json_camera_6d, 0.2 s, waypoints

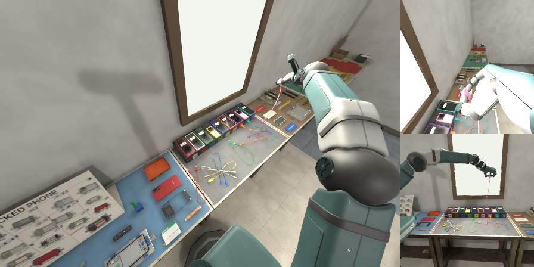R 402 -259 674, -34 -1 94, 87 -39 31, 6, tips 19 30 107, 19 56 107, 6 45 62. Base. Head 52 50. Camera 825, 0 -64 -77
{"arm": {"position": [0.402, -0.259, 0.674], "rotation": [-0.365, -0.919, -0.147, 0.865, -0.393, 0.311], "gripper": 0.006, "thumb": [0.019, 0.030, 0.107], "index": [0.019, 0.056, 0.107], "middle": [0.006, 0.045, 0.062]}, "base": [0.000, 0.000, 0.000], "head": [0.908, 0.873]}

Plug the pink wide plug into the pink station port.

{"arm": {"position": [0.431, -0.268, 0.682], "rotation": [-0.349, -0.925, -0.150, 0.878, -0.379, 0.292], "gripper": 0.000, "thumb": [0.018, 0.033, 0.104], "index": [0.021, 0.047, 0.102], "middle": [0.006, 0.045, 0.062]}, "base": [0.000, 0.000, -0.001], "head": [0.908, 0.873]}
